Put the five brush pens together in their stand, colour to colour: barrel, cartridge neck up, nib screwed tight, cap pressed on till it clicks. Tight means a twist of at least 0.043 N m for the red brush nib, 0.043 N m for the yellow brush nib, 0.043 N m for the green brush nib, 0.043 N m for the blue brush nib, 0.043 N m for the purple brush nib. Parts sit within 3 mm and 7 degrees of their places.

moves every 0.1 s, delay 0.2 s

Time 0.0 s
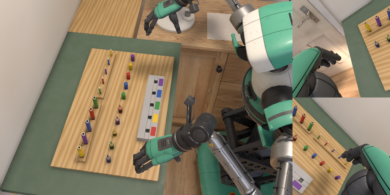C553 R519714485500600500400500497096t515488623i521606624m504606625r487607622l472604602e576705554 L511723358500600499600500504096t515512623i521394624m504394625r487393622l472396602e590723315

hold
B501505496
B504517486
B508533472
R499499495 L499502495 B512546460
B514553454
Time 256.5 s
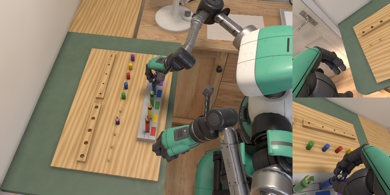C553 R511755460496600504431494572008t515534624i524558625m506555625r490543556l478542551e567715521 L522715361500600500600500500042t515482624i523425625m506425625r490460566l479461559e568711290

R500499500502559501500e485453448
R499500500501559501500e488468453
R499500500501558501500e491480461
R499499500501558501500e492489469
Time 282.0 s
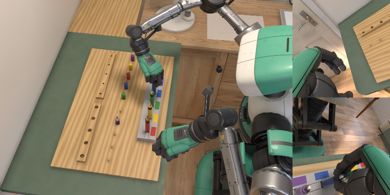C553 R511757461500600501556501417007t512536624i523556625m507559626r489543556l478541551e566695512 L522715361500600500600500500042t515482624i523425625m506425625r490460566l479461559e568711290

R500499499t510520493i499493497
hold
R500499500500499500500t508515495i499495498m499490495
R500499500500498500500t502505499i499498500m499496499
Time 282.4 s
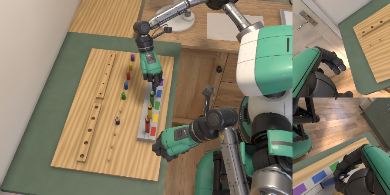C553 R511757461500600500536501407007t510536624i523554625m507560626r489543556l478541551e573696518 L522715361500600500600500500042t515482624i523425625m506425625r490460566l479461559e568711290

R500499500500497500500t499500500i499501500m500501500
Rt500499500i499501500m500501500
R500499500500499500500t501498500i500502500m500502500
Rt501498500i500503500m500502500
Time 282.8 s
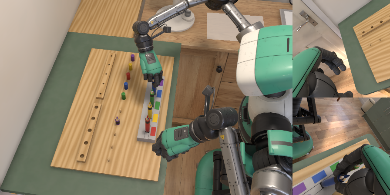C553 R511756461500600500539500408009t509534624i523555625m507562626r489543556l478541551e572696518 L522715361500600500600500500042t515482624i523425625m506425625r490460566l479461559e568711290

Rt502494500i500507500m500505500r500499501l500499501
R500494500t503490500i500513500m500510499r501497503
R500486500t504487500i500516500m500512499r500498506l501498505
R501473499m500508499l501499504
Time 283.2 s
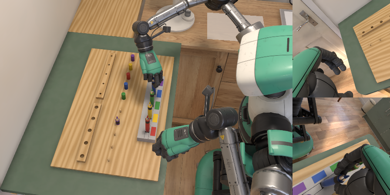C553 R511756461500600500540500408018t510530624i523560625m507565626r490542556l478541551e572696517 L522715361500600500600500500042t515482624i523425625m506425625r490460566l479461559e568711290

R502465499500497500500t502495500r500500503l501498504
R504466499501482500500r500500502l500500504
R507474499501465500500r500500502l500500504
R509487498501452499500t501500500r500500502
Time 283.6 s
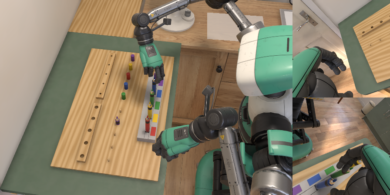C553 R512745461499600500543501410040t514519624i523574625m507575625r490540562l479539556e573693517 L522715361500600500600500500042t515482624i523425625m506425625r490460566l479461559e568711290

R510496498500448499500r500500502
R510503498500450499500r500500502e481500477
R509507499501456500500r500500502e486498481
R507510500501469500500
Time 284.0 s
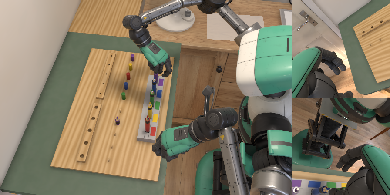C553 R515740460499600500589501454041t515519624i523574625m507575625r490540564l478539559e564693508 L522715361500600500600500500042t515482624i523425625m506425625r490460566l479461559e568711290

R504510500501479500500
R502508500500473500500e495494487
R500503499500459500500e499478475
R500500499501451500500e503471472
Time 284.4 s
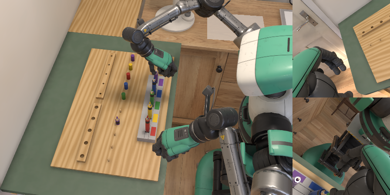C553 R518744460499600501600501495041t515519624i523574625m507575625r490540566l478539560e560693503 L522715361500600500600500500042t515482624i523425625m506425625r490460566l479461559e568711290

R501499499501449500500e505476479
R501499500501449500500
R500499500501452500500e509488497
R497495498500466500500e510485493
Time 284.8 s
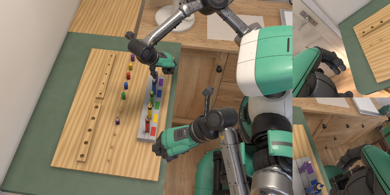C553 R517744460499600500580500560041t515519624i523574625m507575625r490540566l478539560e561684494 L522715361500600500600500500042t515482624i523425625m506425625r490460566l479461559e568711290

R494491495500478500500e507487490
R485491487500475501500e500493489
R476495480501464502500e496498488
R468500475501453502500e494500489
